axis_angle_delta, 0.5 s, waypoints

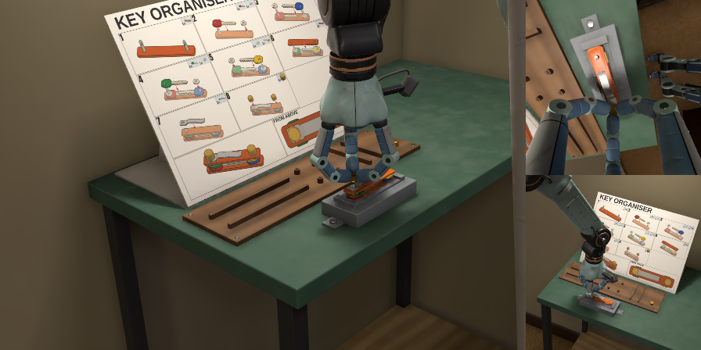R 413 -221 54, 1 0 -100, -69 73 -1, 10, tips 0 -13 132, 11 6 132, -11 6 133. Base. Camera -171 484 495, 67 -61 -43, -70 -71 -6

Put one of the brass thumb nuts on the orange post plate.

position: 0.0 0.0 -0.7; rotation: 0.07 0.30 -0.95 0.1; gripper: 0.0; thumb: 0.0 0.2 -0.1; index: -0.4 -0.2 -0.3; middle: 0.3 -0.1 -0.2
base: 0.0 0.0 0.0
